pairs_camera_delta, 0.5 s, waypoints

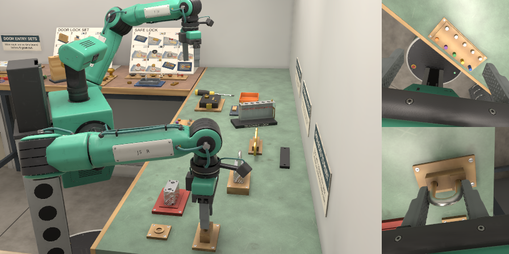R 37 216 945, 3 93 37, -18 37 -91, 45. L 1 -265 1575, 2 93 38, 36 34 -87, 110. Base. Camera 615, -2 -93 -37

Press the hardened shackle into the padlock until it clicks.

R: position x=+0 y=-23 z=-9 rotation rx=+0.3 ry=-0.1 rz=+0.2 grip=-10 | L: position x=+0 y=+0 z=+0 | base forward=+0 left=+0 turn_left=+0.0
